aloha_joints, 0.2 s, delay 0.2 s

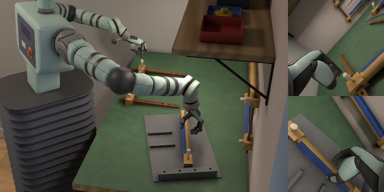R joints 13 90 -26 89 105 -73 58, 377 -550 69, -38 25 -89, 75 -48 -46, 35, tips 12 15 104, 20 63 105, 6 63 105. L joints 55 49 -60 107 51 -50 48, 518 58 100, 19 -17 -97, -72 64 -26, 0, tips 18 -37 68, 15 -39 104, 5 -37 63. Torso joints 262. Base. Camera -465 -1657 1084, 43 73 -53, 86 -51 -1
[0.956, 0.847, -1.040, 1.871, 0.898, -0.864, 0.846, 0.00, 0.018, -0.037, 0.068, 0.015, -0.039, 0.104, 0.005, -0.037, 0.063, 0.222, 1.577, -0.460, 1.549, 1.831, -1.266, 1.011, 0.43, 0.012, 0.015, 0.104, 0.020, 0.063, 0.105, 0.006, 0.063, 0.105, 0.262, 0.000, 0.000, 0.000]

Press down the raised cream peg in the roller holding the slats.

[0.955, 0.848, -1.040, 1.872, 0.898, -0.865, 0.847, 0.00, 0.018, -0.038, 0.068, 0.015, -0.040, 0.105, 0.005, -0.036, 0.063, 0.228, 1.559, -0.468, 1.543, 1.806, -1.261, 1.014, 0.44, 0.012, 0.015, 0.104, 0.020, 0.063, 0.105, 0.006, 0.063, 0.105, 0.262, 0.000, 0.000, 0.000]
